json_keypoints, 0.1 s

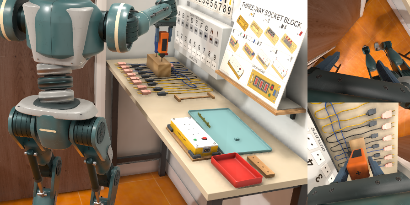R 637 -292 186, 0 1 -100, -47 88 0, 54. L 332 191 219, 0 0 -100, -49 -87 0, 110. Base. Camera -1467 -574 732, 91 13 -39, 17 -98 6
{"right": {"points": [636.7, -292.8, 305.6, 654.0, -324.7, 185.4, 619.5, -259.6, 185.8]}, "left": {"points": [331.8, 190.5, 339.4, 299.9, 133.9, 219.4, 363.9, 247.1, 219.5]}, "base": [0.0, 0.0, 0.000]}

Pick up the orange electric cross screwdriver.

{"right": {"points": [636.5, -292.8, 287.6, 654.0, -324.7, 167.4, 619.4, -259.6, 167.7]}, "left": {"points": [331.8, 190.6, 339.4, 299.9, 134.0, 219.3, 363.9, 247.2, 219.4]}}
